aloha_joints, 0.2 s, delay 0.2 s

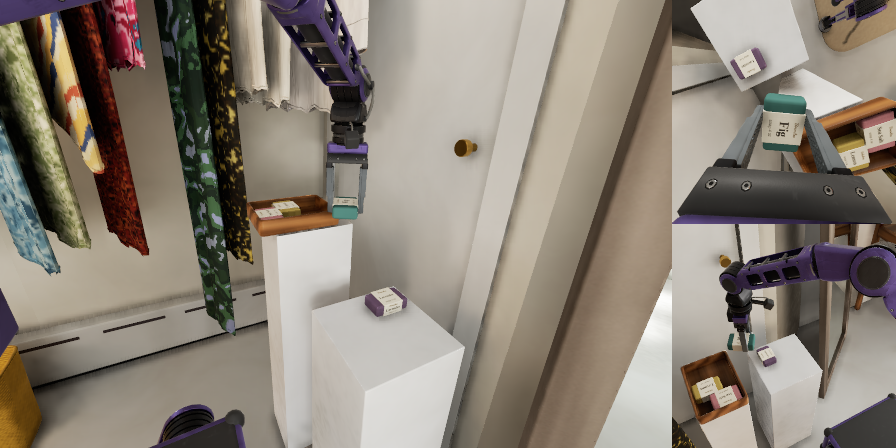R joints -18 59 23 60 -22 66 -20, 585 317 858, 0 -1 -100, -87 49 0, 54. Torso joints 78. Camera 280 -227 1070, 43 82 -38, 89 -45 3
[-0.317, 1.022, 0.405, 1.051, -0.384, 1.144, -0.349, 0.68, 0.078]

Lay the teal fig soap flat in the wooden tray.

[-0.473, 1.125, 0.464, 0.801, -0.441, 1.296, -0.606, 0.57, 0.078]
